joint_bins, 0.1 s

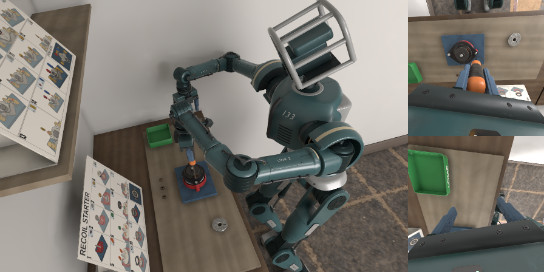R joints 53 74 -44 108 -97 102 -80, 403 -398 161, 1 -1 -100, -94 -33 0, 92. L joints 99 7 -84 79 99 -99 -122, 456 -31 243, -3 0 -100, 26 96 -1, 29. Torso joints 402. Base. Camera 523 754 1030, -12 -74 -67, -97 24 -10

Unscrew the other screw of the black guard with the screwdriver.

128 128 128 128 128 128 128 214 127 129 127 129 127 129 128 1 128 128 128 128
